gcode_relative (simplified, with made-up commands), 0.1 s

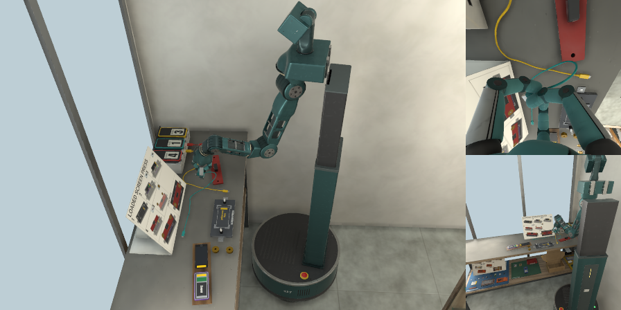R 461 179 94, 7 5 -100, -94 34 -5, 16, tips 0 -12 135, -17 -10 120, -15 9 135. Base. Camera -140 1567 1646, 22 -69 -69, -96 -26 -5

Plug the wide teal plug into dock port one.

G91 G1 X9.1 Y-14.7 Z-8.0 A0.1 B0.1 C-3.9 S1.1
